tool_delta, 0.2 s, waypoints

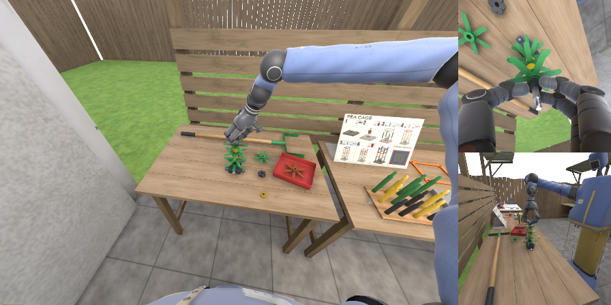R 32 464 582, -31 94 14, -76 -15 -64, 15, tips 0 -21 159, 15 16 161, -15 17 160. Base. Head 1 43. Camera 688, 0 69 73, 100 0 0

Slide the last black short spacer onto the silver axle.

R504499510500500500485t500505498i500493497m500494497 B500500500 E499500
